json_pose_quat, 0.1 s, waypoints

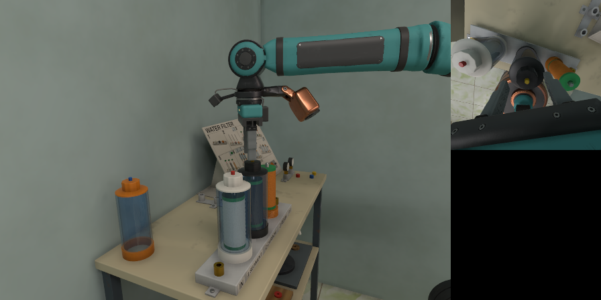R 536 250 248, 0 0 -100, 69 -73 0, 62. Camera 119 827 421, 64 -74 -23, -76 -65 -3
{"arm": {"position": [0.536, 0.250, 0.248], "rotation": [0.001, 0.929, 0.369, -0.001], "gripper": 0.062}}

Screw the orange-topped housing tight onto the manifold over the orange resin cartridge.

{"arm": {"position": [0.611, 0.334, 0.257], "rotation": [0.002, 0.818, 0.576, -0.002]}}
